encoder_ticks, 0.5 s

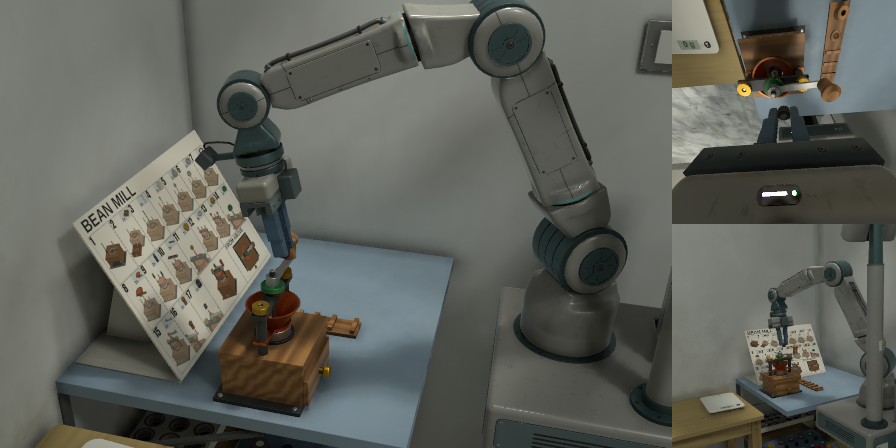R joints -29 21 -11 91 8 81 15, 491 172 237, -21 0 -98, 0 -100 0, 17. Torso joints 432. Camera 169 1090 767, 23 -86 -46, -97 -26 1
1722,2283,1917,3079,2134,2968,2221,17,432

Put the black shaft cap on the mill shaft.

1718,2316,1925,3049,2143,2961,2227,0,432
